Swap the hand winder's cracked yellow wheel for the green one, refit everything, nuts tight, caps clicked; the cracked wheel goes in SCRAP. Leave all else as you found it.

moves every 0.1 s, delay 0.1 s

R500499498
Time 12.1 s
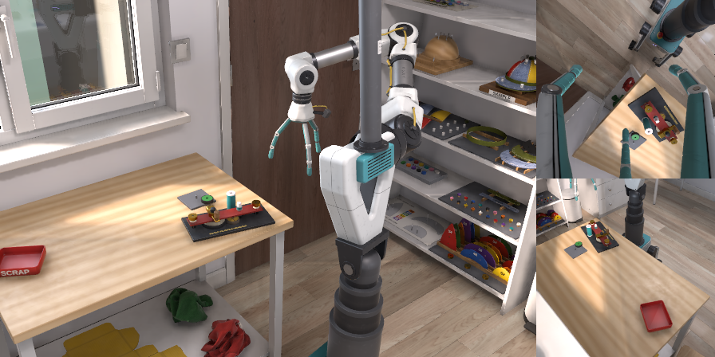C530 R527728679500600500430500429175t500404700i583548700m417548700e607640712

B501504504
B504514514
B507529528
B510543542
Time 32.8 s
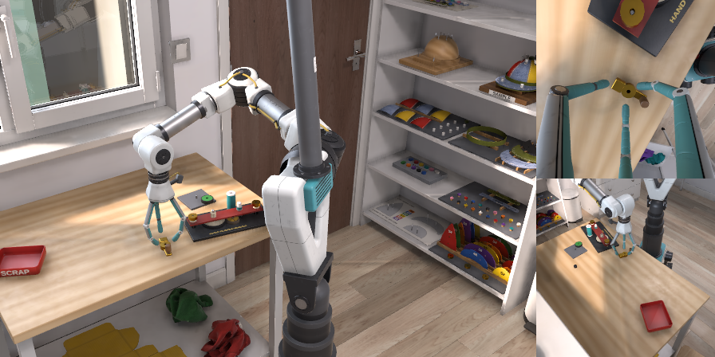C530 R421766622499600500538500408063t500456699i530517700m470517700e483666680

Rt500502500
Rt500504500
Rt500504500
R501497500500502500500t500502500i498498500m503498500
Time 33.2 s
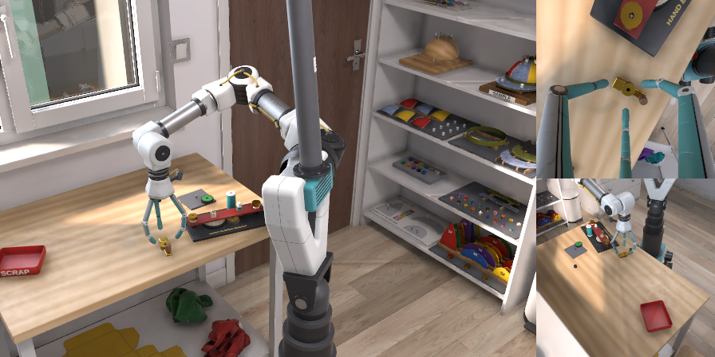C530 R421764622500600500538500408069t500457699i535520700m465520700e483665680

R506488506500509500500t500506500i496497500m505497500
R513477514500519500500t500510500i496497500e522487511
R523470525500533500500t500505500i495498500m505497500e535484517
R531471533500545500500t500505500i495498500m504497500e547484521
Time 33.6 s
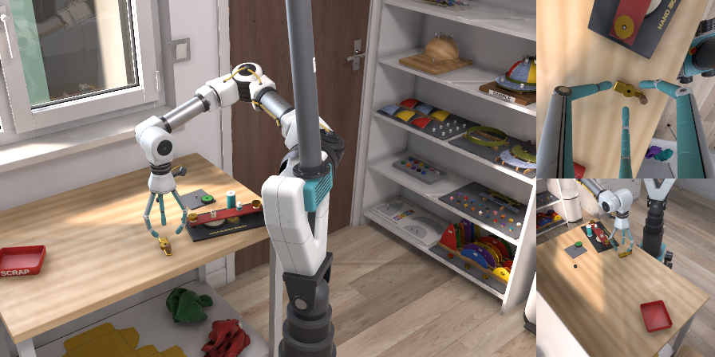C530 R423759625499600500525500403057t500466699i531518700m469518700e486663681

R536480539500552500500i495498499m505497499
R536492540500553500500t500509498i490494497m510494497
R532506535500547499500t500501500i498498500m503499500
R525515528500538499500i502501501m498502501
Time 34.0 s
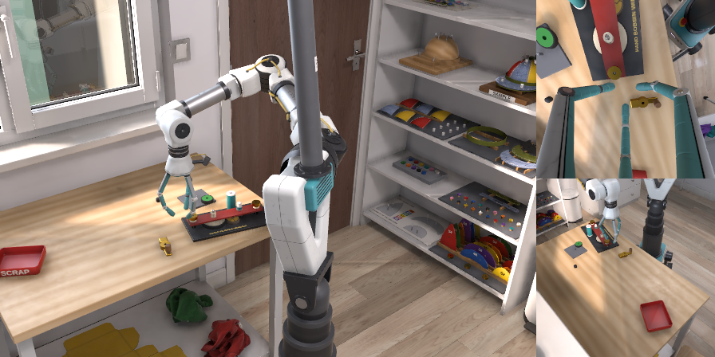C530 R435754639499600500465500406041t500472698i523513698m478513698e503659689

R516513516500524499500
R508507507
hold
hold
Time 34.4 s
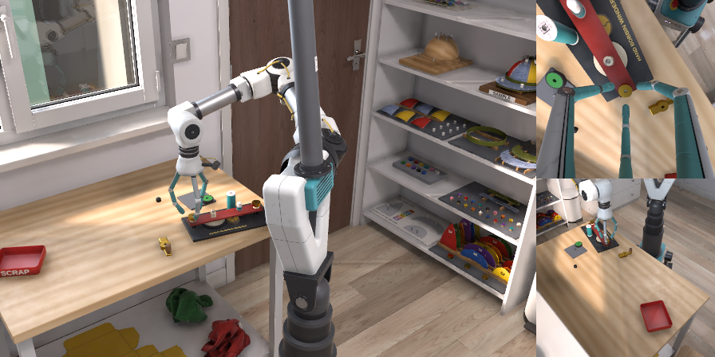C530 R441758645500600500441500419049t500469699i527515699m474516700e512662693

hold
R500504498t500505500i496498500m504497500
R500509498
R500512499t500505500i496497500m504497500
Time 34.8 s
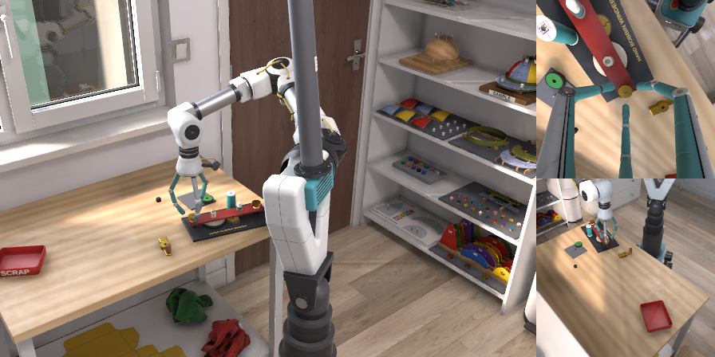C530 R441759645500600500441500419044t500472699i525515699m475514700e512662693

R500510499t500505500i496497500m504497500
R501506499t500505500i496498500m505497500
Rt500505500i496498500
Rt500505500i496498500m505498500
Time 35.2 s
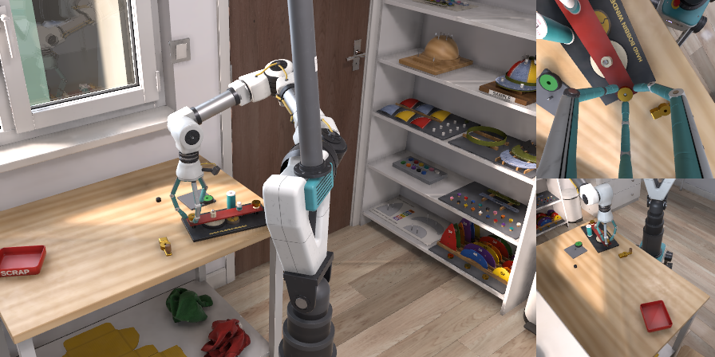C530 R441762645500600500441500419030t500479699i519511699m482510700e511664693

R500499499t500505500i496498500m505498500
Rt500499500i496498500m505498500
R500499498500499500500t500501500i499499500m502499500
R500499498500490500500t500506498i493496497m507496497e500499500
R500499499500477500500t500512496i488493495m512493495
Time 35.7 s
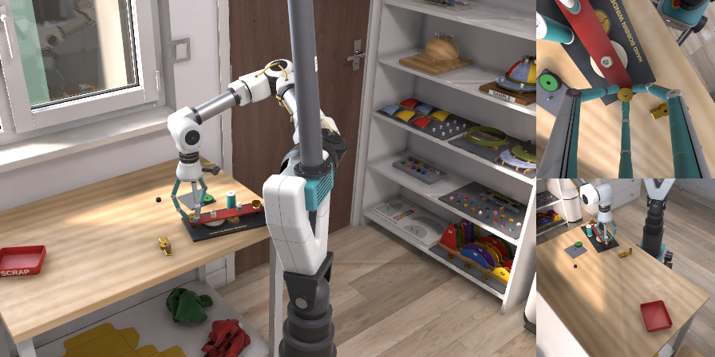C530 R441762645500600500441500419027t500479700i517510700m484509700e511664693

R500499499500459500500t500515495i485491494m516491493
R500499499500444500500
R500498499501435500500t500513496e502505502
R500498498501431500500
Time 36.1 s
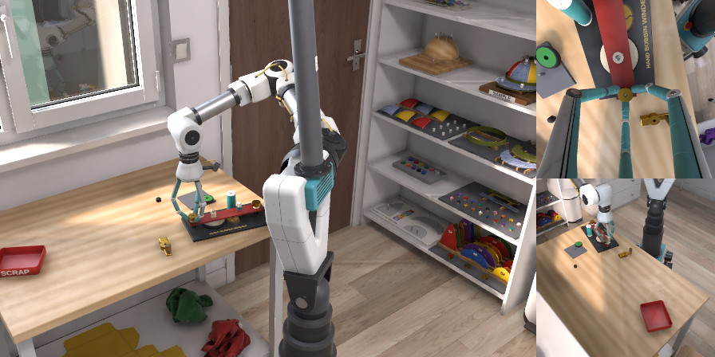C530 R441763645500600500479500402023t500482699i516509699m485509699e511665693

R500498498500430500500e503504502
R500498498500430500500
R500498498500430500500e503505502
R500498498500431501500
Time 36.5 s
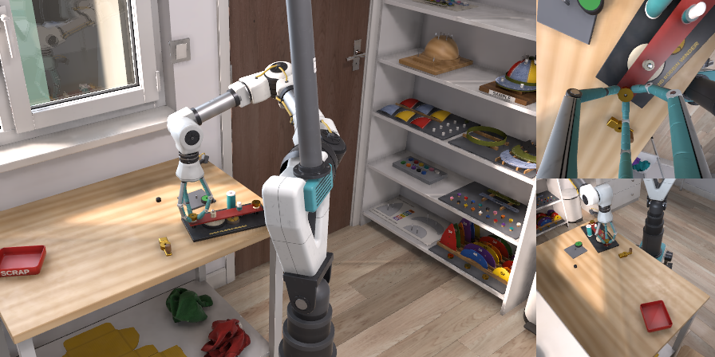C530 R441762645500600500558500418023t500482699i516509699m485509699e511666693

R500498498500431500500e504502502
R500498498500430500500
R500498498500430500500i485492495m514490495
R500498498500430500500e503506502
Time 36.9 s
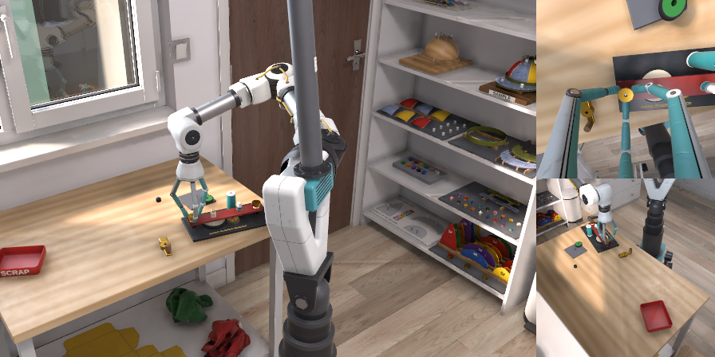C530 R441762645500600500599500488023t500482699i516509699m485509699e511667693

R501498499500431500500
R501498498500430501500t500511497m515489494e503504501
R501499498500430500500
R500498498500430500500
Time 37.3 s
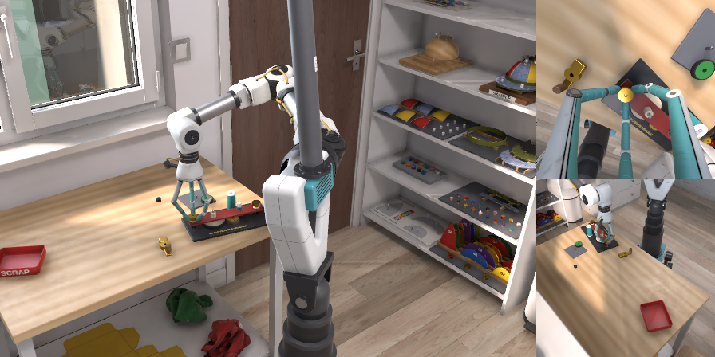C530 R441762645500600500575500566024t500482699i516510699m484509700e511668694

R500498498500431500500e502503501
R500498498500431500500
R501498499500430500500
R501499498500430500500i487490495m517491494e503505502
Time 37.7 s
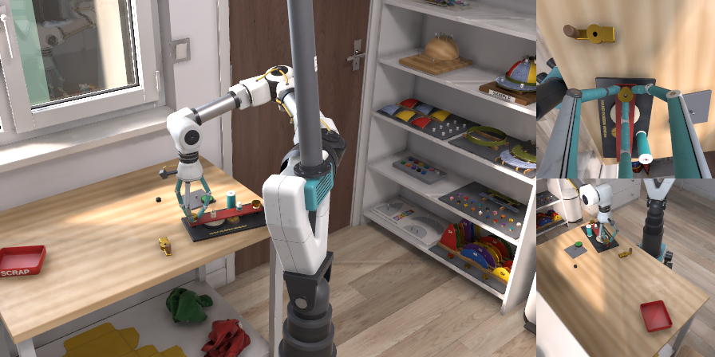C530 R441762645500600500501500600023t500482699i515510699m484509700e511669694

R501498499500430500500
R501498499500430500500
R500498499500430500500e504503502
R500499499500431500500
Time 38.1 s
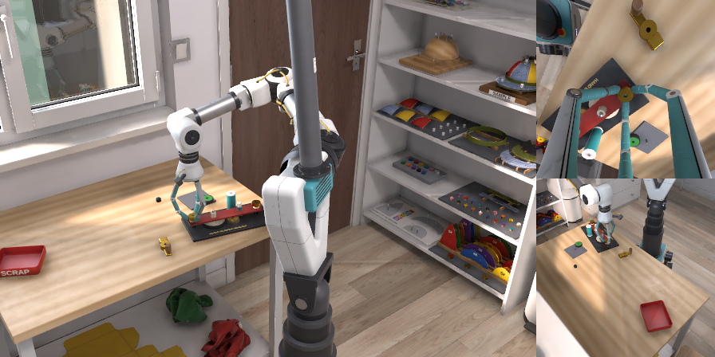C530 R441762645500600500426500567023t500482699i515509699m484509700e512671694

R500498499500431500500
R500498499500434500500e501502500
R500499499500453500500
hold
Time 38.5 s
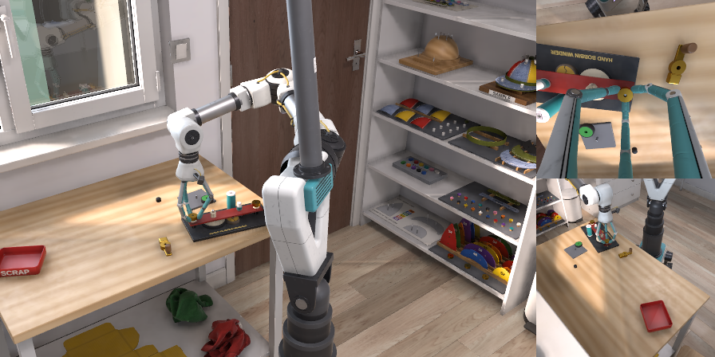C530 R441762645500600500400500490023t500482699i516509699m484509699e512671694

hold
hold
hold
R500498499501503500500t500509497i490493496m513493495
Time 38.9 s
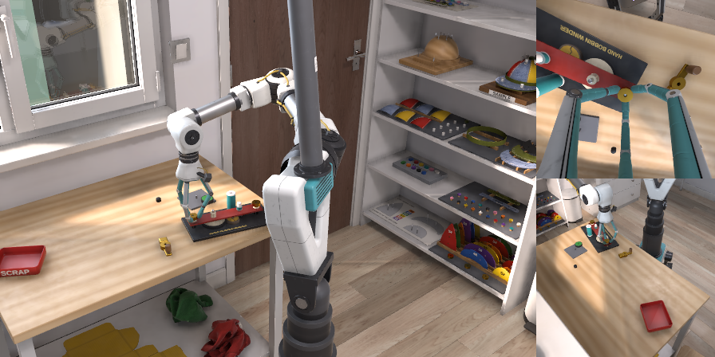C530 R441762645500600500405500470023t500482699i516509699m484509699e512671694

R500498499500509500500t500503499i497498499m504498499
R500498499500528500500t500499500i500501500m499500500
R501499499500548500500t500499500i501501500m498501500
R501499498500562500500t500499500i501501500e501499500
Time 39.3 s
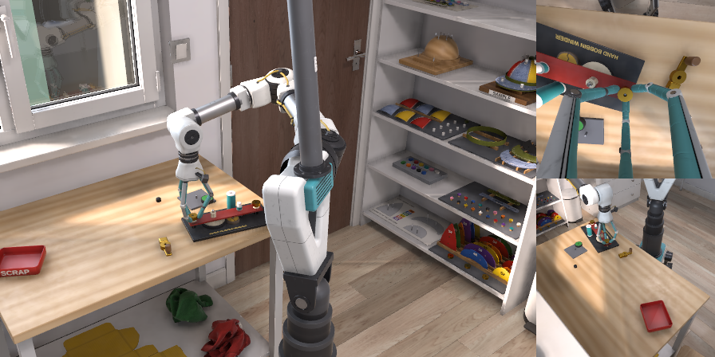C530 R441762645500600500401500489026t500480699i517509699m484510700e512671694

R501499498500567500500t500498500i502501500m498500500
R500498498500568500500t500496500i503502500m497501500
R500498499500568500500e502498500
R500498499500569500500t500498500
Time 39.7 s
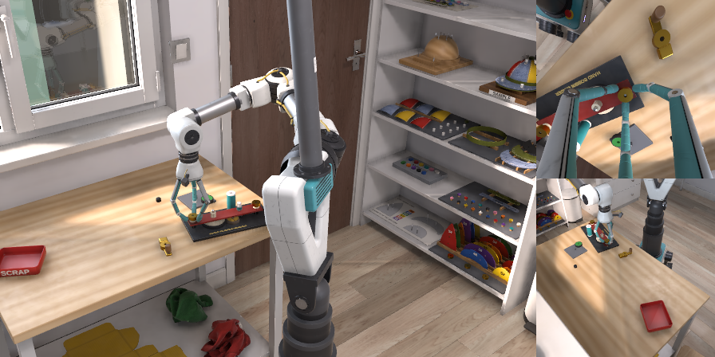C530 R441762645500600500423501563033t500477699i520511699m481511700e512671694

R501499499500569500500m499501500
R501499498500569500500e503498501
R501499499500569500500
R500499499501568500500i501501500
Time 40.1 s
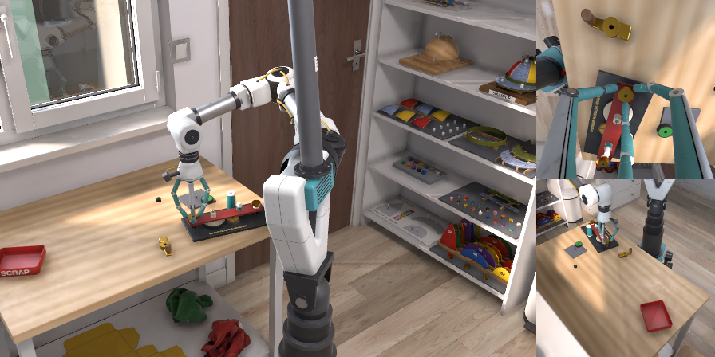C530 R441762645500600499495501600035t500476699i520512699m479512700e512670694

R500498499501568500500e501498500
R500498499500568500500
R500499499500569500500e502496500
R501500499500569500500
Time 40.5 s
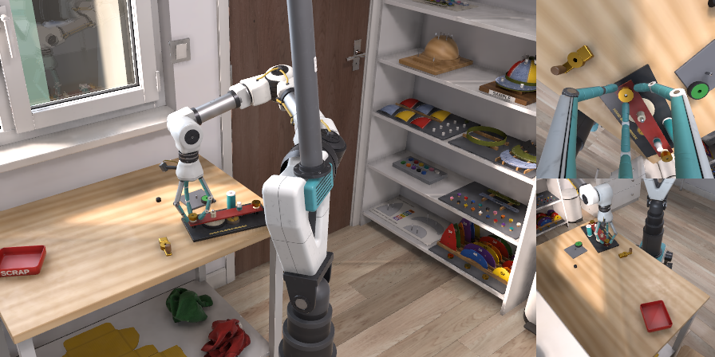C530 R441762645500600500570500572036t500476699i521512699m479512700e512669694

R500499499500569500500
R501498498500569500500e500497499
R501498498500569500500
R501499498501569500500
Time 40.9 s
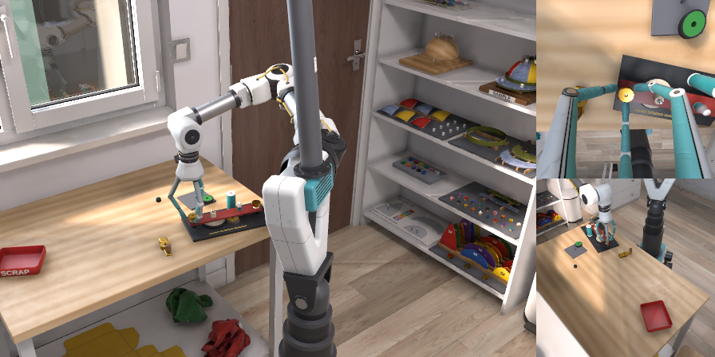C530 R441762645500600499600500496036t500476699i521512699m479512700e512668694

R500499499500569500500e500496499
R501499499500568500500
R500498499500568500500
R501499498500568500500
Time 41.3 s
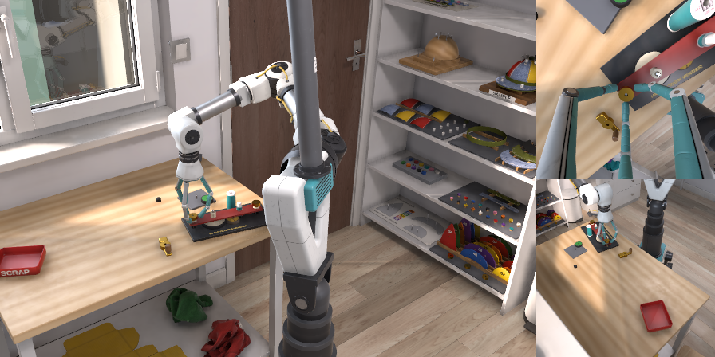C530 R441762645500600500565500424036t500476699i521512699m479512700e511666693

R500499499500569500500e499496499
R500499499500569500500
R500498499500565500500
R501499498500546500500
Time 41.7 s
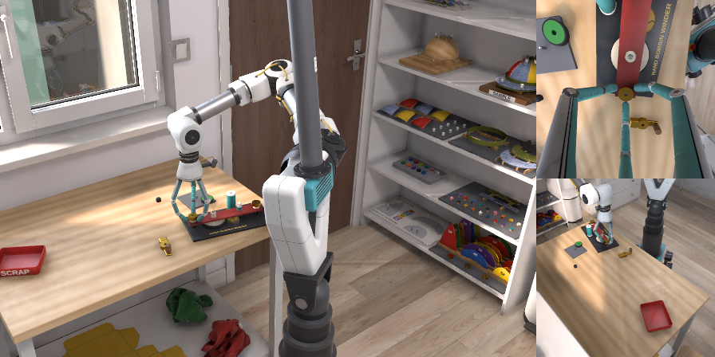C530 R440762645500600500488500401036t500476699i521512699m479512700e511664693

hold
hold
hold
R500499499500500500500
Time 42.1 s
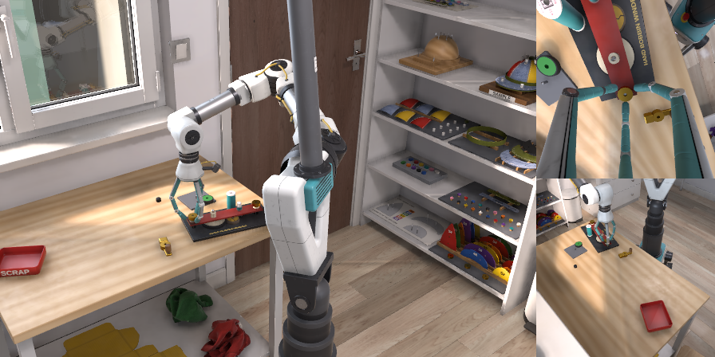C530 R441762645500600500459500409036t500476699i521512699m479512700e511664693

Rt500502500i498499500m503498500
Rt500505500i496498500m505497500
R501499499
R501499499500499500500t500505500i496498500m505497500
R501499499500498500500t500499500i496498500m505497500
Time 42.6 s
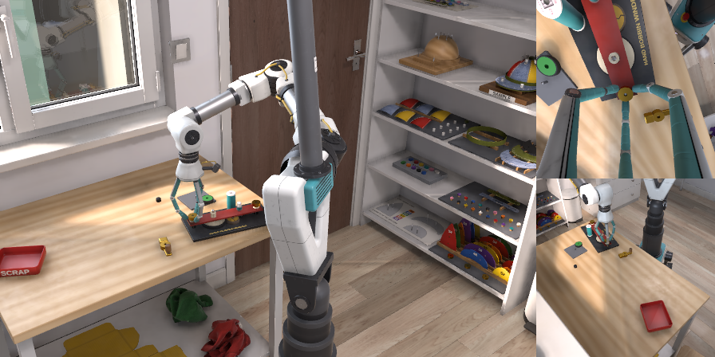C530 R441762645500600500459500409028t500479700i518511699m483509700e511664693

R501499499500496500500t500499500i496497500m501499500
R501499499500492500500t500505498i496497498m506497497
R501499499501472500500t500511497i490494496m512493495e502501501
R501499499501450500500t500514496i485491494m518491493
